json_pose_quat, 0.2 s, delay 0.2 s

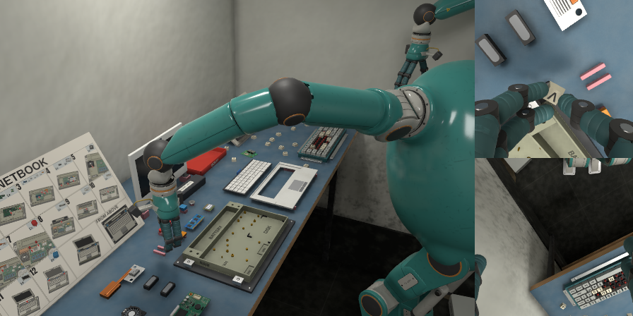R 290 -231 263, 0 0 -100, 0 100 0, 126, tips 0 -75 146, 12 74 147, -12 74 147. L 256 756 71, 0 1 -100, 99 -15 0, 6, tips 0 13 145, 12 -13 147, -12 -7 146. Base. Camera -483 1072 710, 72 -51 -46, -58 -81 -2
{"right": {"position": [0.290, -0.231, 0.263], "rotation": [0.000, 0.000, 1.000, 0.000], "gripper": 0.126, "thumb": [0.000, -0.075, 0.146], "index": [0.012, 0.074, 0.147], "middle": [-0.012, 0.074, 0.147]}, "left": {"position": [0.256, 0.756, 0.071], "rotation": [0.004, -0.759, -0.651, -0.002], "gripper": 0.006, "thumb": [0.000, 0.013, 0.145], "index": [0.012, -0.013, 0.147], "middle": [-0.012, -0.007, 0.146]}, "base": [0.000, 0.000, 0.000]}

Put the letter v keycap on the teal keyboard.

{"left": {"position": [0.296, 0.649, 0.095], "rotation": [0.002, -0.898, -0.441, 0.002], "gripper": 0.002, "thumb": [0.000, 0.011, 0.145], "index": [0.012, -0.010, 0.146]}, "base": [0.000, 0.000, -0.001]}
